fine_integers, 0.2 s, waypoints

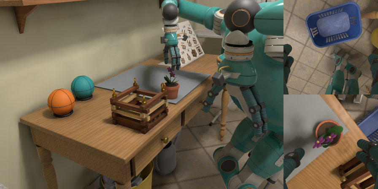R 348 -191 182, 0 0 -100, -22 97 0, 91, tips 0 -55 146, 12 53 147, -12 53 147. L 310 424 219, 0 0 -100, 56 -83 1, 126, tips 0 75 145, 12 -74 147, -12 -74 147. Base. Camera 551 946 514, -5 -92 -39, -100 7 -5
34783,-19110,18242,3518,-31178,-44,9051,0,-5478,14565,1151,5286,14678,-1152,5279,14682,30990,42378,21888,29987,9186,10,12610,0,7514,14545,1151,-7404,14655,-1152,-7404,14655,0,0,0

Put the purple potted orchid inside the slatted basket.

34349,-19750,11981,2146,-31295,-28,9092,0,-5502,14562,1152,5323,14675,-1151,5316,14679,30978,42296,21932,30082,8968,36,12610,0,7515,14544,1151,-7404,14655,-1151,-7404,14655,-34,41,-1
